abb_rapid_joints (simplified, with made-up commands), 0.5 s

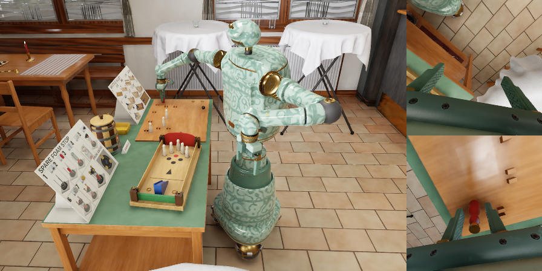R joints 31 85 -56 52 128 -73 17, 285 -737 45, 1 0 -100, 58 81 1, 40. L joints 36 94 -34 125 122 -101 65, 337 421 199, 0 0 -100, 0 100 0, 110. Torso joints 340. Base. Camera 957 1257 942, -39 -77 -51, -89 46 -2
T_ROB_R: MoveAbsJ [30.7,84.9,-55.6,51.6,127.8,-73.0,16.7], v10, fine, tool0;
T_ROB_R: g_MoveTo 40.1;
T_ROB_L: MoveAbsJ [35.9,94.1,-33.9,125.3,121.7,-101.4,64.6], v10, fine, tool0;
T_ROB_L: g_MoveTo 110.0;
Set_torso [339.8];
Set_base [0.0,0.0,0.0];

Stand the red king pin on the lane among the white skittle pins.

T_ROB_R: MoveAbsJ [30.6,83.7,-55.6,50.4,127.2,-72.5,16.2], v20, fine, tool0;
T_ROB_R: g_MoveTo 0.1;
Set_base [-0.1,-0.2,0.0];
